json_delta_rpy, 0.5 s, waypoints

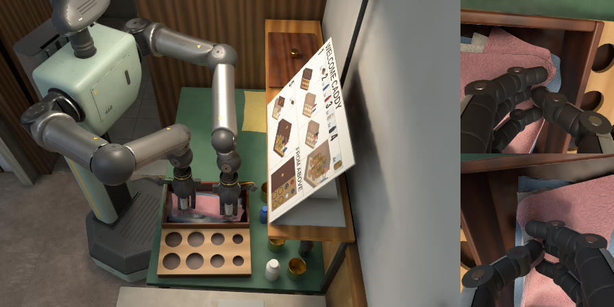R 448 -128 863, 10 -18 -98, -43 88 -21, 0, tips 0 -4 143, 23 -2 143, 0 12 148, -23 3 144. L 591 -83 863, 9 -20 -98, 45 -87 22, 0, tips 0 4 143, 23 0 142, 0 -12 148, -23 1 144. Base. Camera 908 -696 2065, -28 55 -78, 89 45 0

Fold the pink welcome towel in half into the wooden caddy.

{"right": {"position": {"x": -8.2, "y": 12.2, "z": 24.5}, "rotation": {"roll": 3.8, "pitch": 2.2, "yaw": 0.1}, "thumb": {"thumb_x": 0.0, "thumb_y": 12.5, "thumb_z": -6.9}, "index": {"index_x": 0.0, "index_y": -0.4, "index_z": 0.5}, "middle": {"middle_x": 0.0, "middle_y": -14.3, "middle_z": -5.3}, "ring": {"ring_x": 0.0, "ring_y": -2.4, "ring_z": -0.8}}, "left": {"position": {"x": -9.3, "y": 19.2, "z": 22.7}, "rotation": {"roll": 4.5, "pitch": 2.1, "yaw": 0.0}, "thumb": {"thumb_x": 0.0, "thumb_y": -12.5, "thumb_z": -7.0}, "index": {"index_x": 0.0, "index_y": 0.1, "index_z": -0.1}, "middle": {"middle_x": 0.0, "middle_y": 14.3, "middle_z": -5.5}, "ring": {"ring_x": 0.0, "ring_y": 1.9, "ring_z": -1.6}}, "base": {"forward": 0.0, "left": 0.1, "turn_left": 0.0}}
